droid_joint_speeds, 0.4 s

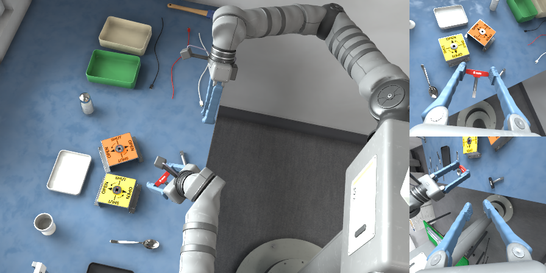R joints 49 63 -37 111 -108 102 -1, 474 -247 233, 5 57 -82, 20 -81 -55, 28. L joints 75 19 -91 104 66 -78 86, 568 -85 128, 50 -35 -79, -50 -87 6, 58. Camera 425 415 1368, 4 -46 -88, -98 -18 6

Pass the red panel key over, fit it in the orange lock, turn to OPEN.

[-0.40, -0.14, 0.28, -0.40, 0.58, -0.34, -0.44, 0.77, 0.01, 0.02, 0.07, 0.09, -0.16, 0.48, -0.70, 0.61]
